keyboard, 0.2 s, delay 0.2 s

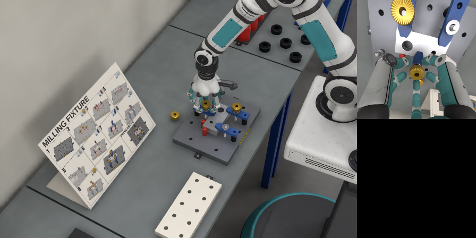R 67 1394 1264, 0 100 0, -94 0 -33, 48, tips 0 -32 146, 31 -10 147, 19 26 146, -19 26 146, -31 -10 147. Base. Camera 1497, -2 76 65, 100 2 0

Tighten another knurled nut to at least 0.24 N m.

> w1 q22 x1
